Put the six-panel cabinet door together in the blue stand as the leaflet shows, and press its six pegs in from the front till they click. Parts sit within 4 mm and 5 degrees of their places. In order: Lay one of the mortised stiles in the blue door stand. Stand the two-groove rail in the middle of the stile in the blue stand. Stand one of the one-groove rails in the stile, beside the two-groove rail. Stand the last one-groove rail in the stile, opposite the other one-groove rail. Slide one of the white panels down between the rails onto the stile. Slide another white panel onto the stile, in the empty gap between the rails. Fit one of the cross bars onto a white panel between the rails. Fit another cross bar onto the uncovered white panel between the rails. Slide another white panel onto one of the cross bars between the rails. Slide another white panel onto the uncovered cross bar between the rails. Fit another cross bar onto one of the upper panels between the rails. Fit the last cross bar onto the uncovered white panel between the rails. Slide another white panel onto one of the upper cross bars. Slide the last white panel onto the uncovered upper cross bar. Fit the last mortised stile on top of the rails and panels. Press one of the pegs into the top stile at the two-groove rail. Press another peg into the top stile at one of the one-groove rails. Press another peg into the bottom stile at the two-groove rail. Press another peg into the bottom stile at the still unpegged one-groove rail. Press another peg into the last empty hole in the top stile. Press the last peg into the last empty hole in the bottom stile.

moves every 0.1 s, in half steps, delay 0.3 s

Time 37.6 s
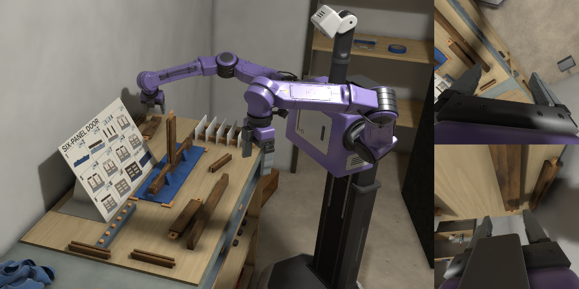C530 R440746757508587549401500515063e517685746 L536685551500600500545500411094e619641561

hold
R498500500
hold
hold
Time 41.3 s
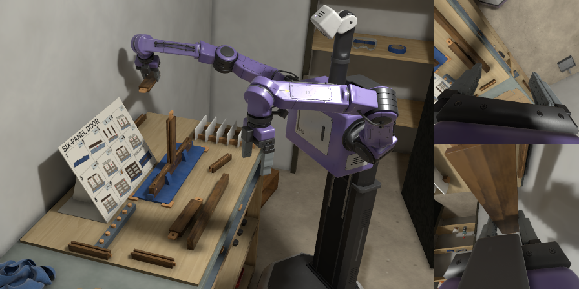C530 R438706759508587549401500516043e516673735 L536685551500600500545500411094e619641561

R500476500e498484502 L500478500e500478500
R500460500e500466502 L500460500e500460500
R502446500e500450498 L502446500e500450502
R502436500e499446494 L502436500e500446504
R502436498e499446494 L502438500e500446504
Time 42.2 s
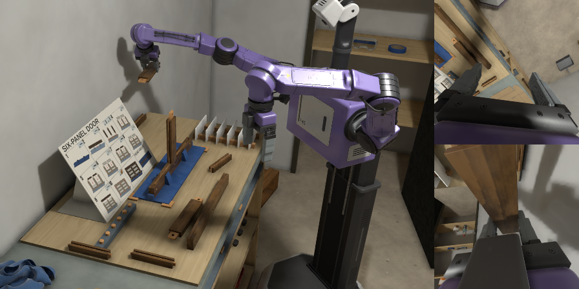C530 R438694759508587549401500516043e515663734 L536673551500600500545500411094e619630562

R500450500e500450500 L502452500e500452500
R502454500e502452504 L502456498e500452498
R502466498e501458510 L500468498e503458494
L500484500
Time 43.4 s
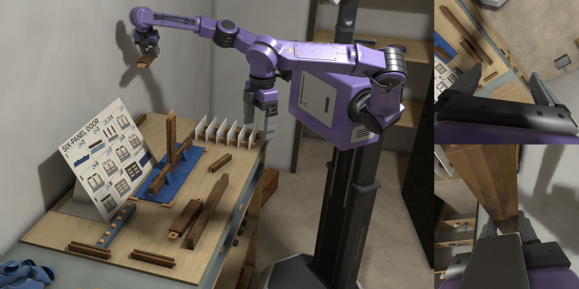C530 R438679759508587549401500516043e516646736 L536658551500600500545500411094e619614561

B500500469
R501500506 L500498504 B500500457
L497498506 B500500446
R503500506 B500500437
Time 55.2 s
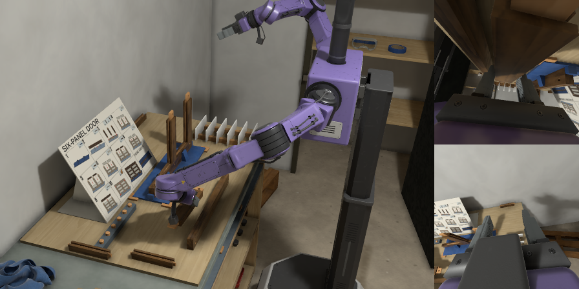C530 R511649743417549525529500596060e610632793 L487750595526571566407500536044e546668557

L471428527496526568500
L459434535492534580500
L453442539488536583500
L451452538482538582500
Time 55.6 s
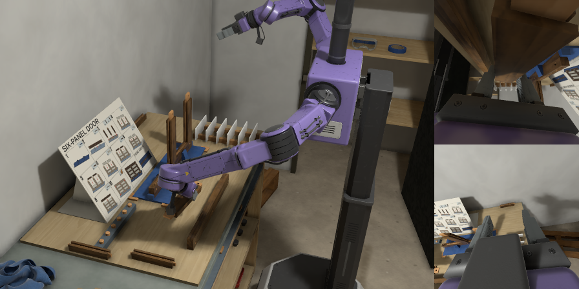C530 R511649743417549525529500596060e610632793 L485741596515575564411482542044e552667552

L449456538476540582500
L451456538468540579500
L451458538465540576500
L451458538459538574500
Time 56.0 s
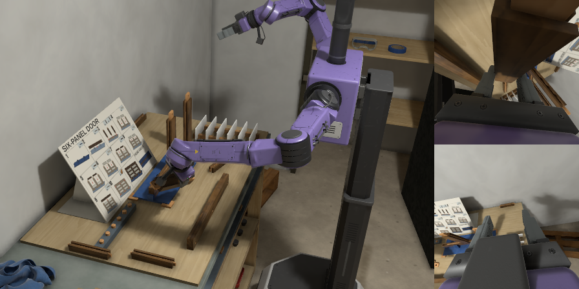C530 R511649743417549525529500596060e610632793 L476731603488582556443448564044e561669547

L449460540455538571500
L446460544447538568500
L446466546444536564500
L448492544443534558500
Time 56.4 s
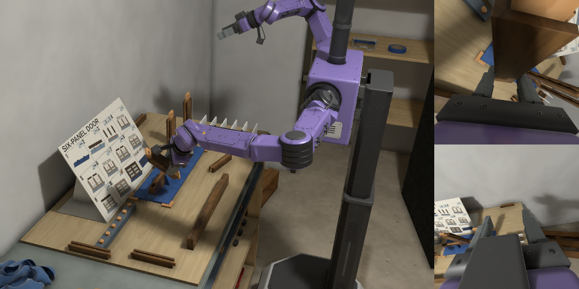C530 R511649743417549525529500596060e610632793 L467723610461582543488449585044e562669547

L455522539446528550500e450484528
L471546527462518532500e459494525
L486550512482508516500e474502517
L498536500495502505500
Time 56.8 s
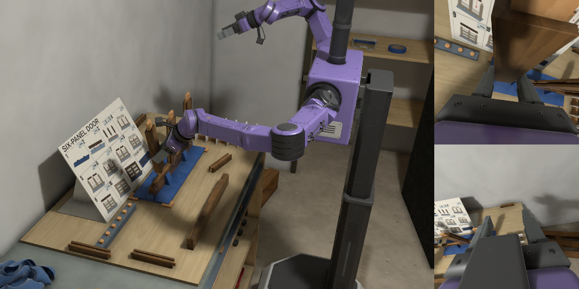C530 R511649743417549525529500596060e610632793 L457719617439574527523484596044e556665550

hold
L502504498
hold
hold
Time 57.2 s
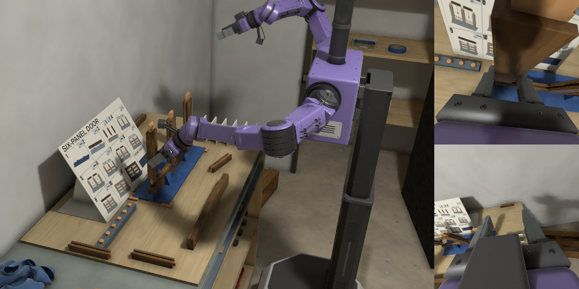C530 R511650743417550525529500596060e610633793 L454726620432570521529499596044e551664553

L500508500498500500500
L500514500
L500516500498500498500
L500512500
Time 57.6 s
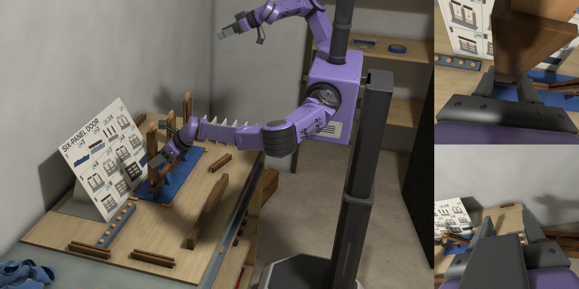C530 R511649743417549525529500596060e610633793 L455727620432570521529499596044e551664553

L502512500
L502514500
L502520500
L502526500
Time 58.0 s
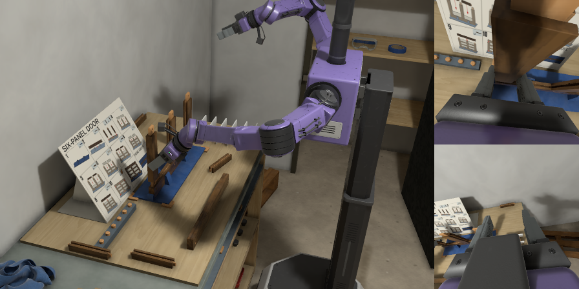C530 R511649743417549525529500596060e610633793 L454729620433571521529500596044e550664554

L500526500
L500522500
L500512500
hold
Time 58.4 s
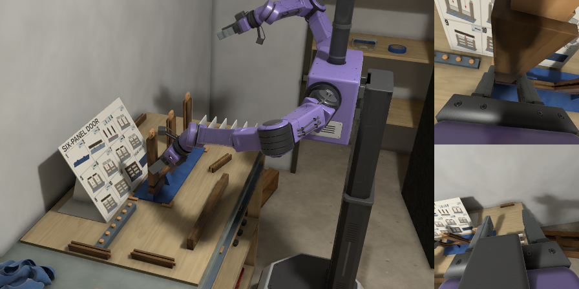C530 R511649743417549525529500596060e610633793 L455733620433571521529500596044e549664554

hold
hold
L500502500500498500517
hold
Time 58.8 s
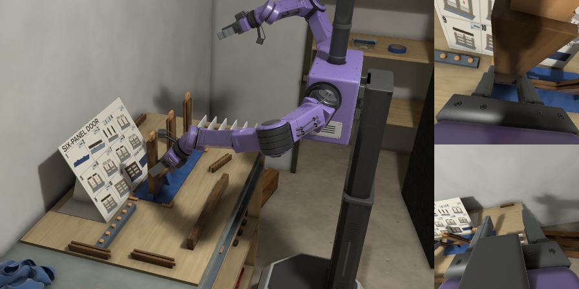C530 R511649743417549525529500596060e610633793 L455735620433571521529500596044e548665555

hold
L500500500
hold
hold
L504496498
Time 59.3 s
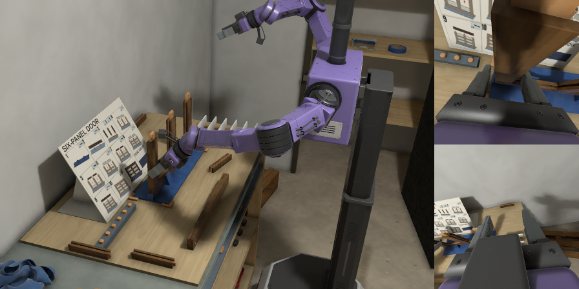C530 R511649743417549525529500596060e610633793 L454736620432571520528500596061e548665555

L517482494
L535464492
L561446499498504500500
L579440514496506498500
L591452545489514495500
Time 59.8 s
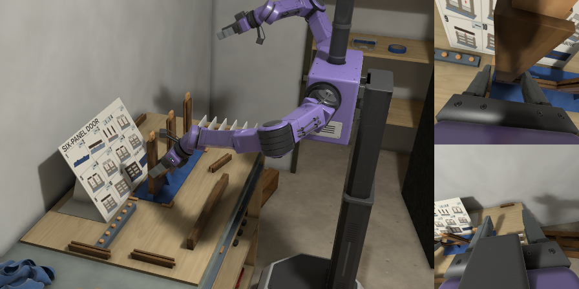C530 R511649743417549525529500596060e610633793 L456734619432571520528500596061e549665554

L595472578483522490462
L592488602479530487500
L589498612477534487500
L589502614477538487500
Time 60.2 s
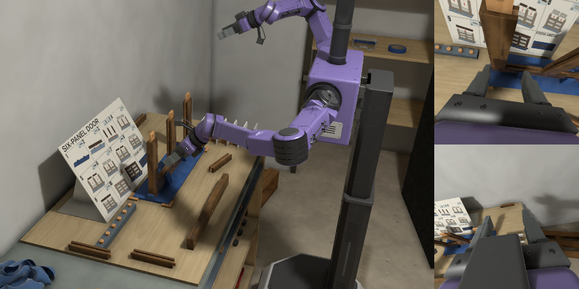C530 R511649743417549525529500596060e610633793 L471725623435573521534503594058e558668549

L591504614475542487500e426452560
L589504614478546485500e425450573
L589506616478548485500e425448584
L587506615480550483500e430446596
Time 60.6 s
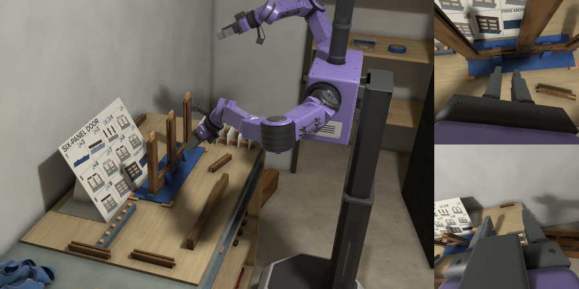C530 R511649743417549525529500596060e610632793 L487724643445580523553513584023e550661554

L587506615480552483500e435456605
L587506615484552484500e442464612
L587508615486554486500e448474613
L587508615488554486500e456484616
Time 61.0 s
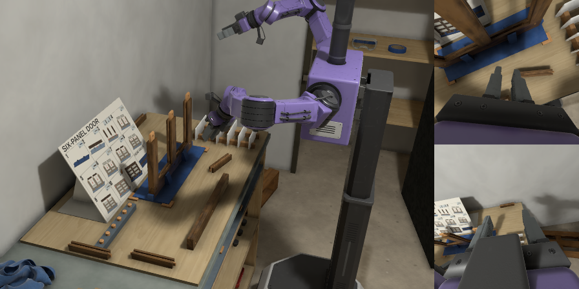C530 R511649743417549525529500596060e610633793 L502725664460588525577517562023e536652569

R500500500 L587508615490554485500e462498614
L586508617494554485500
L585508617496552485500
L585512617497550488500e484522617
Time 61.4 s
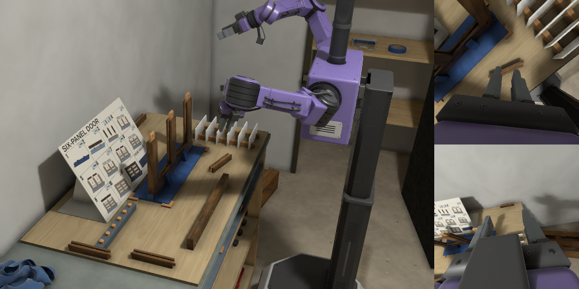C530 R511649743417549525529500596060e610632793 L518726685477594526594514531023e526646589

L585512617499548488500e490534616
L585516615501544488500e496544612
L581522613503540488500e505548609
L570542601503532492500e510554600
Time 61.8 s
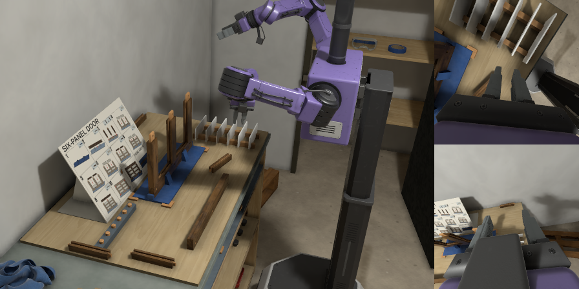C530 R511649743417549525529500596060e610632793 L533729706494596526600507499023e521647611

L558558584505524495500
L538564555504514497500
L519556528
L503536510
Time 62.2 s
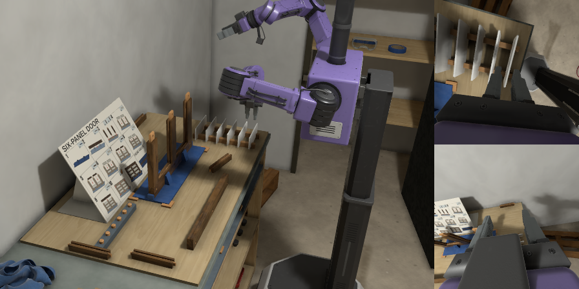C530 R511649743417549525529500596060e610633793 L547734726506596526597501475023e521655632

L500516502502500500500
hold
hold
hold
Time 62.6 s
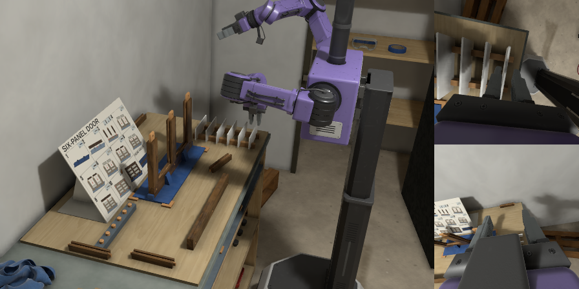C530 R511649743417549525529500596060e610633793 L551743731509596527596500471023e523663640

L498500500
L498500500
L498500500
L498500500
L498500500
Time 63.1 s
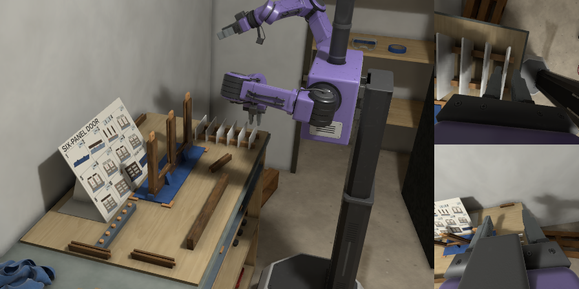C530 R511649743417549525529500596060e610633793 L551743731509596528596500471023e523663640

hold
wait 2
L502518500
L502534502
L502542502
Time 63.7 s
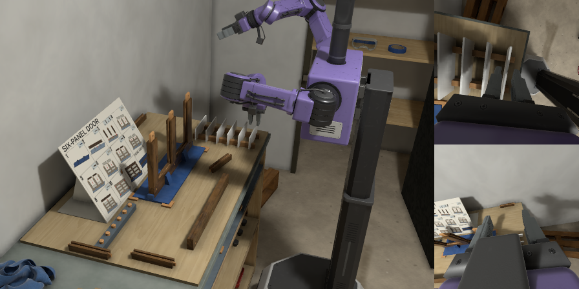C530 R511649743417549525529500596060e610633793 L551743731509596528596500471023e523663640

L502536500e501526506
L502522500
hold
hold
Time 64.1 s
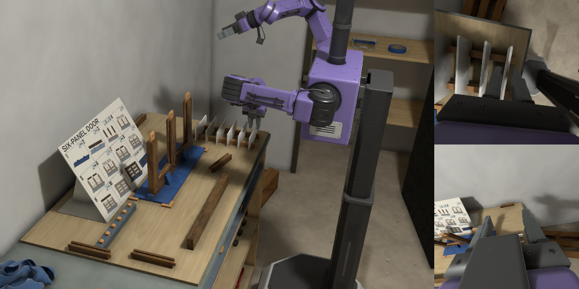C530 R511649743417549525529500596060e610633793 L551749732509596528596500471023e523666641

L500498500500500500478
hold
hold
hold
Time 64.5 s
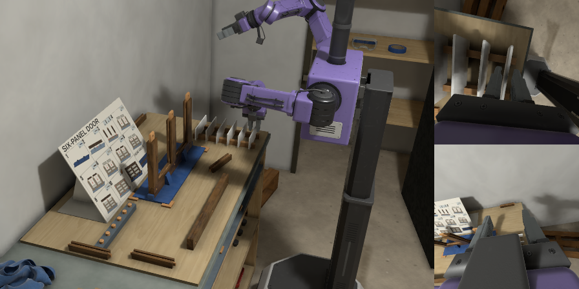C530 R511649743417549525529500596060e610633793 L551751731509596528596500471023e523668641

L500496500
L500478498
L500458500
L500446500
L500450500
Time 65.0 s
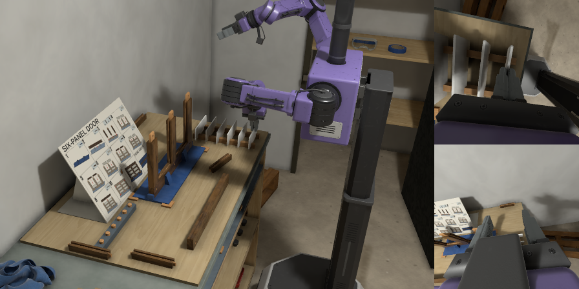C530 R511649743417549525529500596060e610633793 L551751732509596528596500471005e523668641

L500468498
hold
L500498500
hold
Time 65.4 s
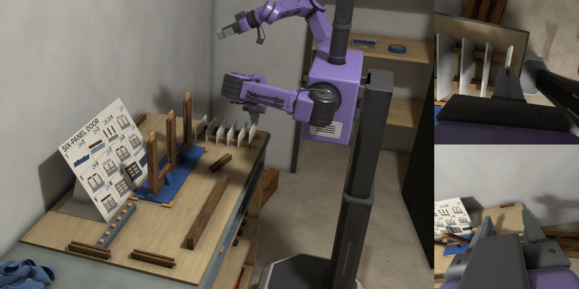C530 R511649743417549525529500596060e610633793 L551743732509596528596500471005e523663640

hold
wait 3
L502500498
hold
hold
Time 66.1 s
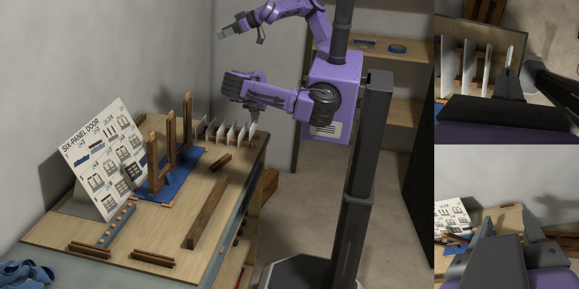C530 R511649743417549525529500596060e610633793 L551741732509596528596500471005e523661640

hold
L493472493500496498500e496488485
L482444484498490498500e493474473
L458420461493472495500
L441416438487454490500
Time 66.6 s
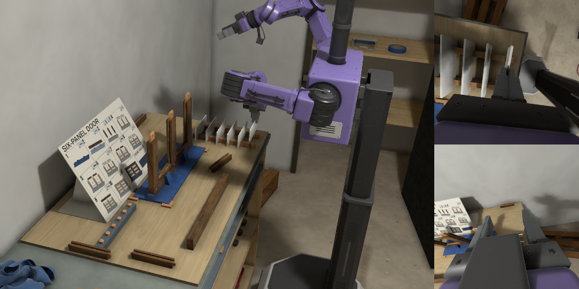C530 R511649743417549525529500596060e610633793 L551741731509596528596500471005e523661640

L421420420481436488500
L414424413480424485500
L408430408477416487500e511432427
L406434408477408489500e518432432
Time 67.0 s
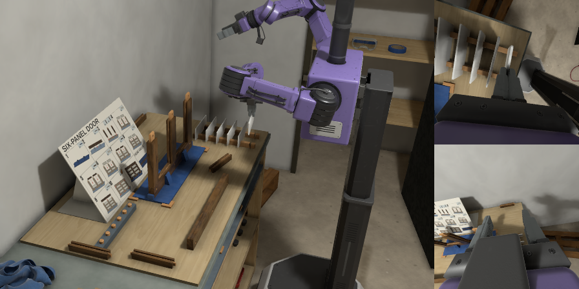C530 R511649743417549525529500596060e610632793 L545729726507596526599496486005e522654632

L407436406475404491500e523436440
L407436406477398493500
L407438404476396495500
L409440406478394499500
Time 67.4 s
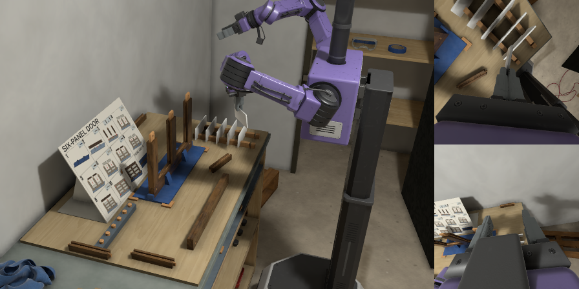C530 R511649743417549525529500596060e610633793 L529716709505598517593489536005e523641619

L409440406479394504500
L408440408479394506500e539448481
L409440406481394510500e536456486
L409442404482394512500
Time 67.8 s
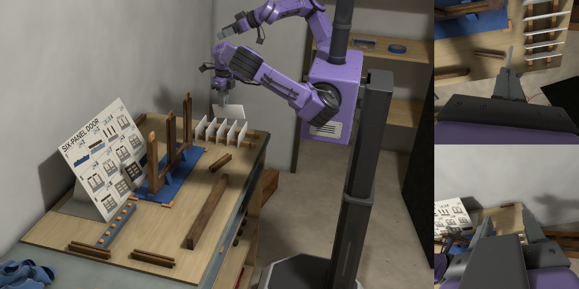C530 R511649743417549525529500596060e610633793 L513705692501600505552495586005e529630610

L407442404484396516500
L405440402484398518500
L403440402485402520500
L403442402487406521500
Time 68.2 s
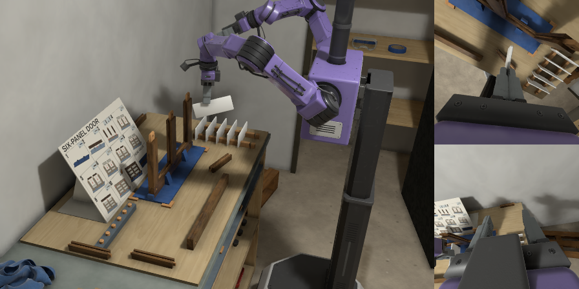C530 R511649743417549525529500596060e610633793 L496694675497600493488506599005e536621606

L403446402489412523500
L403452402489420523500
L407472406491434521500
L416498415494448517500e475524507
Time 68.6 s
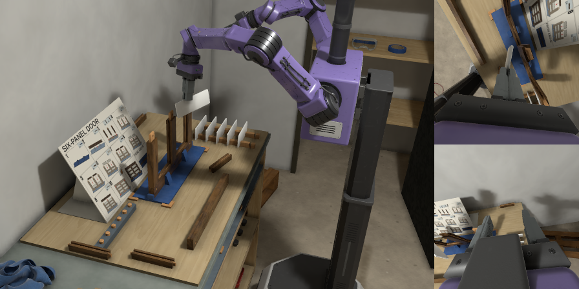C530 R511649743417549525529500596060e610633793 L479684658494598482432509573005e541616608

L441526440497468512500e474526499
L466540466497484508500e480522496
L486532486e490512497
hold
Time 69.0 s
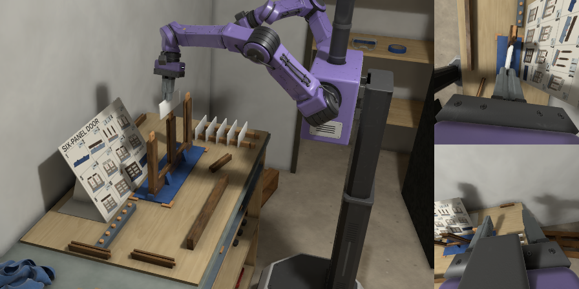C530 R511649743417549525529500596060e610633793 L463678641492596474407502536005e539617612

L500502500
hold
hold
L500504500500498500500
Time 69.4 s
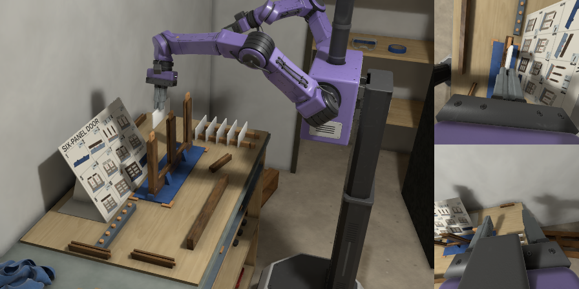C530 R511649743417549525529500596060e610633793 L458684636491596472404499530005e537620611

L500508502
L502518502
L502528502
L502536500
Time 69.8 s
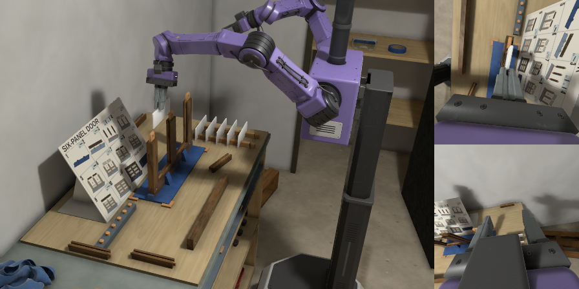C530 R511649743417549525529500596060e610633793 L458684636490596472404499529005e536620611

L500538500
L500532500
L500526500
L500528500
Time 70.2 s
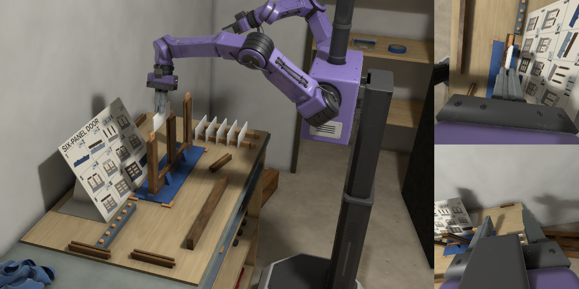C530 R511649743417549525529500596060e610633793 L459689637491596472404499529005e536621611

L500538500
L500564500
L500586500
L500604500
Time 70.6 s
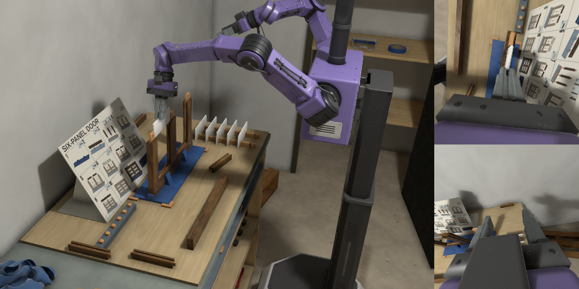C530 R511649743417549525529500596060e610633793 L459694637491596472404499529005e535623611

L500606500
L502608500e471542503
L502606500
L502598500
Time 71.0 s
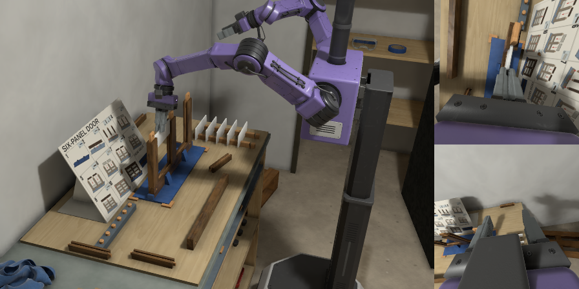C530 R511649743417549525529500596060e610633793 L458708637491596472404499529005e531627612

L500588500
L500566500
L500546500
L500532500
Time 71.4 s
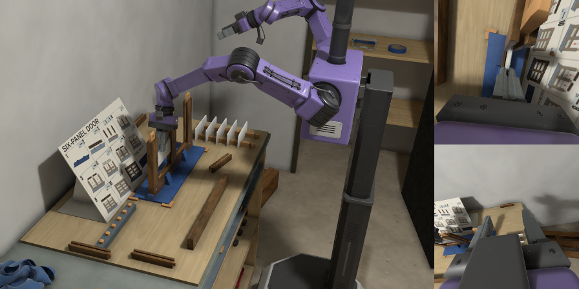C530 R511649743417549525529500596060e610632793 L459728637491596472404499529005e526635613

L502526500
L500518500
hold
hold
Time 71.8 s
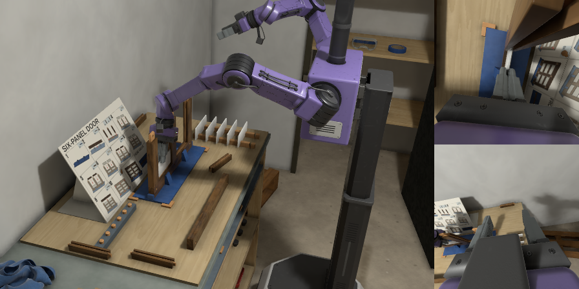C530 R511649743417549525529500596060e610632793 L459738637491596472404499529005e524640615

hold
hold
hold
L500502500500500500511
hold
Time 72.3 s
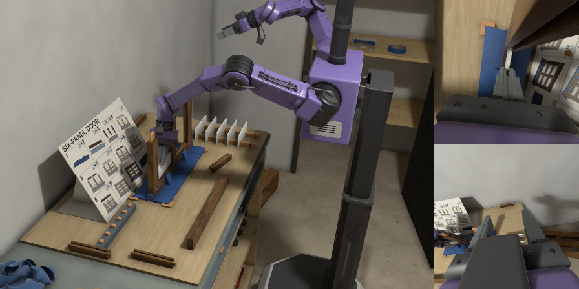C530 R511649743417549525529500596060e610632793 L459740637490596472404499529005e523641616

hold
hold
hold
hold
L502486500
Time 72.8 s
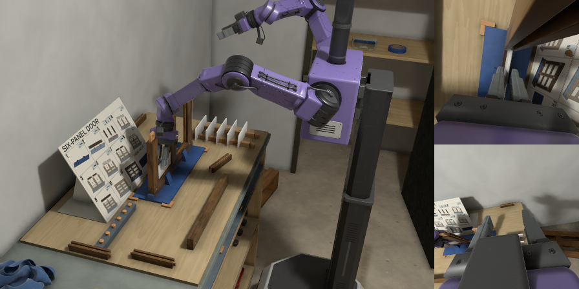C530 R511649743417549525529500596060e610632793 L459741637490596472404499529016e523641616

L502464500
L513450495
L531450490
L561464481
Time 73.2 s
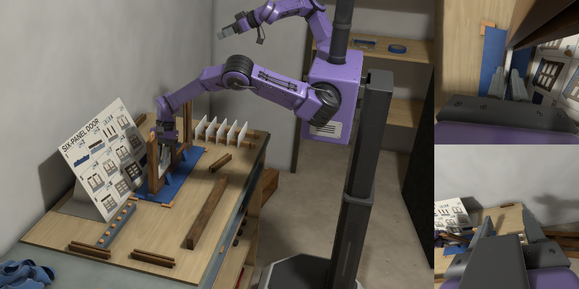C530 R511649743417549525529500596060e610632793 L459739637490596472404499529016e524641616

L586480474500502498500e537442458
L602494486500512496500e539446460
L611502514499530492500e535454474
L602504553497552488500e523470497
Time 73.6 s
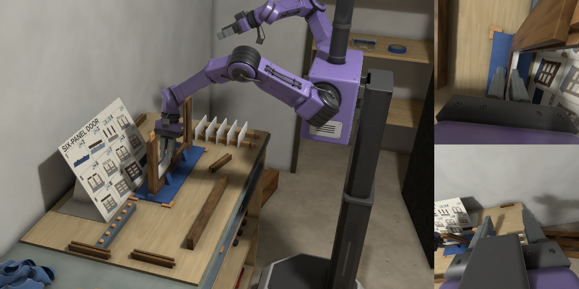C530 R511649743417549525529500596060e610632793 L465731635490596472404498529016e528632612

L586508589496576481500
L567510613496590479506
L556512618499598478500
L551510613501600478500
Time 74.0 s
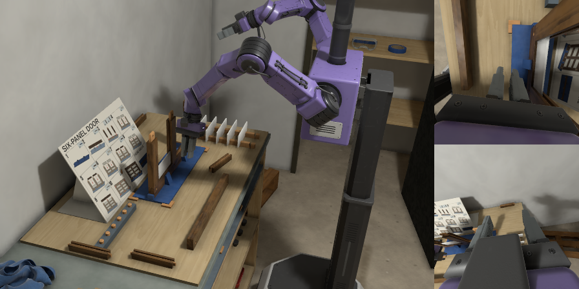C530 R511649743417549525529500596060e610633793 L484731639489596474413503549016e534623607

L549510609502600480500e476534515
L550508605504600482500e474536515
L552508605504600482500e476538517
L552506603506602485500e477538519
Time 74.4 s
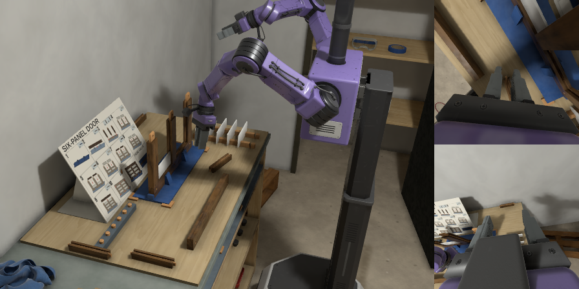C530 R511649743417549525529500596060e610633793 L494733660488597480458513590022e532626612

L556506604508602485500e477542519
L558502604510600487500e479542522
L560502602511600489500e479546524
L562500602513600492500e481550526
